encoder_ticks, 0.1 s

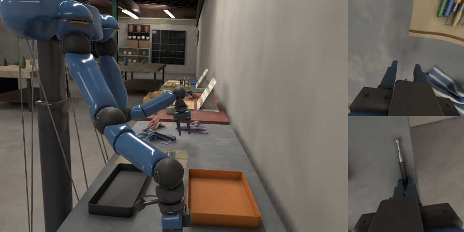R joints 48 45 40 5 -80 -49, 503 -659 814, 12 0 -99, 0 -100 0, 12. L joints 6 9 110 1 -109 -96, 504 259 882, 17 0 -99, -99 0 -17, 42. Torso joints 668. Base. Camera 517 -1359 1342, -4 97 -22, 100 5 4
2597,2558,2504,2109,1133,1494,12,2120,2150,3301,2060,804,957,42,668,0,0,2048

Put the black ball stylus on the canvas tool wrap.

2597,2560,2499,2109,1135,1494,9,2121,2150,3301,2060,804,957,42,668,0,0,2048
